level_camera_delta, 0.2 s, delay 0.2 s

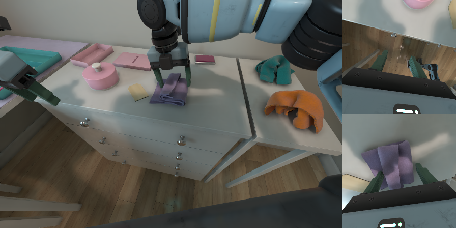R 13 278 355, 20 98 -4, 96 -21 -18, 87. L -330 226 227, 2 99 17, 98 1 -20, 60. Base. Head -8 52. Camera 1144, 0 79 61, 100 0 0

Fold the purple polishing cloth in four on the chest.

R498504500504500522513 L500500500 B500500500
